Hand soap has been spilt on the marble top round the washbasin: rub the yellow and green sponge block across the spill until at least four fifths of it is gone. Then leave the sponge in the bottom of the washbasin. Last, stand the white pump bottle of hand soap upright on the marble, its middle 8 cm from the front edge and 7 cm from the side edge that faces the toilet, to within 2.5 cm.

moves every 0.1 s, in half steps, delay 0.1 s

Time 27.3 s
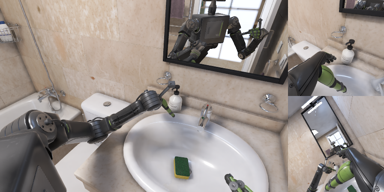C534 R524582283454514588577458548096t515488623i521606624m504606625r487607622l472604602e493647200 L528632414558578523540497408094t515508624i521399626m504399625r488398622l472399604e446636380

L507506542505464493500e530490495
L511514543506464492500
L520524544508464491500
L527532546512468492500
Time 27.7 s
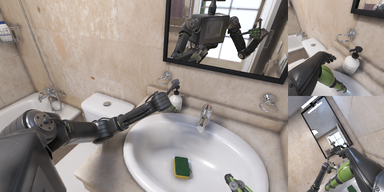C534 R524582283454514588577458548096t515488623i521606624m504606625r487607622l472604602e493647200 L531635425554574541563497422094t515508624i521399626m504399625r488398622l472399604e453635378

L531536542513474491500
L526532530512480492500
L517522520507488496500
L508508509
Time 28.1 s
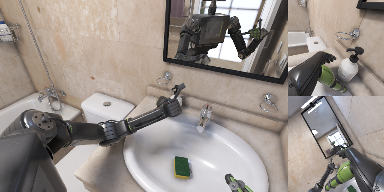C534 R524582283454514588577458548096t515488623i521606624m504606625r487607622l472604602e493647200 L536642432550568554574500433094t515508624i521399626m504399625r488398622l472399604e460634374

L500500500502498499500
L497496497502500499500
hold
hold
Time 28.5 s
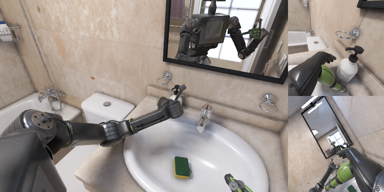C534 R524582283454514588577457548096t515488623i521606624m504606625r487607622l472604602e493647200 L537642433550567555574500433094t515508624i521399626m504399625r488398622l472399604e460634374

hold
L499498498
L500498500
L508502512
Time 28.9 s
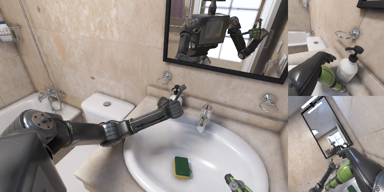C534 R524582283454514588577458548096t515488623i521606624m504606625r487607622l472604602e493647200 L537642433550567555574500433094t515508624i521399626m504399625r488398622l472399604e460634374

L517506525
L525510534
L527512537
L523510533
